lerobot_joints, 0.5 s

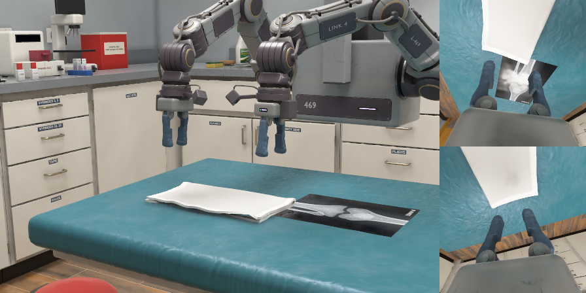R joints 139 -6 -4 81 -12 -52 -82, 493 -189 125, 9 0 -100, 99 6 9, 32. L joints 132 -8 41 72 46 -50 -93, 463 43 126, 9 0 -100, -99 -6 -9, 58. Torso joints 303. Base. Camera 1389 653 344, -77 -61 -19, -62 78 -2
{"right_j1.pos": 138.9, "right_j2.pos": -6.5, "right_j3.pos": -3.8, "right_j4.pos": 80.7, "right_j5.pos": -12.1, "right_j6.pos": -52.4, "right_j7.pos": -81.8, "right_grip.pos": 45, "left_j1.pos": 131.9, "left_j2.pos": -7.7, "left_j3.pos": 40.8, "left_j4.pos": 72.3, "left_j5.pos": 45.9, "left_j6.pos": -50.1, "left_j7.pos": -92.9, "left_grip.pos": 80, "t1.pos": 303.4, "forward.pos": 0.0, "left.pos": 0.0, "turn_left.pos": 0.0}

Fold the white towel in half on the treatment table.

{"right_j1.pos": 141.9, "right_j2.pos": -6.8, "right_j3.pos": -4.0, "right_j4.pos": 84.7, "right_j5.pos": -12.6, "right_j6.pos": -51.4, "right_j7.pos": -81.8, "right_grip.pos": 100, "left_j1.pos": 134.0, "left_j2.pos": -6.5, "left_j3.pos": 42.7, "left_j4.pos": 76.3, "left_j5.pos": 46.7, "left_j6.pos": -48.9, "left_j7.pos": -91.6, "left_grip.pos": 100, "t1.pos": 303.5, "forward.pos": 0.0, "left.pos": 0.0, "turn_left.pos": 0.0}
